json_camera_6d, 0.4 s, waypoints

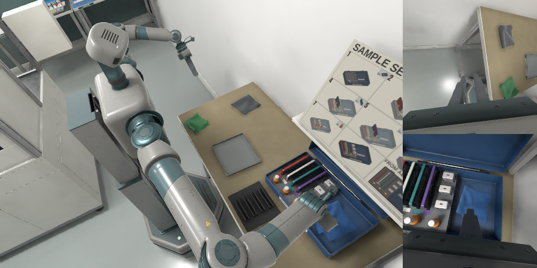R 473 315 928, 54 37 75, 45 63 -63, 0. L -39 -394 1578, 46 78 44, 28 34 -90, 23. Base. Camera 1078, -18 -62 -77
{"right": {"position": [0.473, 0.315, 0.928], "rotation": [0.709, -0.682, -0.179, 0.448, 0.632, -0.632], "gripper": 0.000}, "left": {"position": [-0.039, -0.394, 1.578], "rotation": [0.843, -0.533, 0.067, 0.285, 0.339, -0.897], "gripper": 0.023}, "base": [0.000, 0.000, 0.000]}

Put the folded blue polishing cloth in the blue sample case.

{"right": {"position": [0.481, 0.370, 0.962], "rotation": [0.715, -0.676, -0.179, 0.449, 0.640, -0.624], "gripper": 0.000}, "left": {"position": [-0.039, -0.394, 1.579], "rotation": [0.844, -0.533, 0.067, 0.284, 0.338, -0.897], "gripper": 0.023}, "base": [0.000, 0.000, 0.000]}
